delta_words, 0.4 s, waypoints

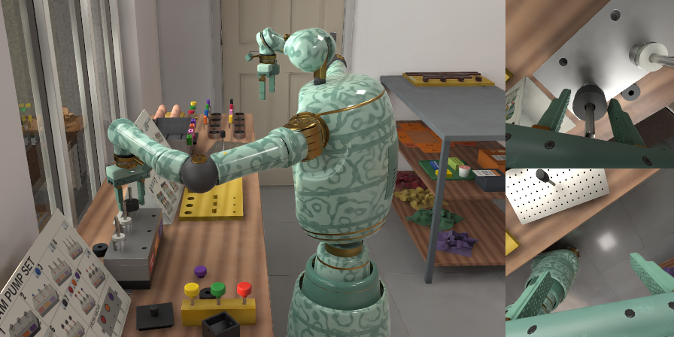R 56 554 2169, 0 100 0, 32 0 95, 110. L -349 692 1450, 0 100 0, -78 0 -63, 53. Base. Camera 807, 0 37 93, 100 0 0

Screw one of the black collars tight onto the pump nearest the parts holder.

R right 0 L right 0 tipaway 0 close 16 B500500500
